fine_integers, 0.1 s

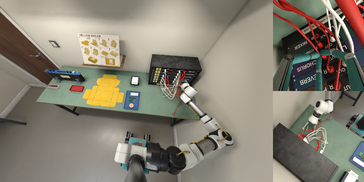R 764 -402 995, 79 -1 -61, 52 55 66, 0, tips 0 -3 199, 11 4 200, -3 3 201. Base. Camera 72 3 1860, 50 8 -86, 16 -99 0
76386,-40202,99517,10886,20062,5202,12,0,-264,19918,1114,449,19955,-348,320,20096,0,0,0

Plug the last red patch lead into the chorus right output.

76585,-39935,99383,9259,18685,5154,0,0,648,19603,52,-30,19544,927,-526,19498,-10,-4,0
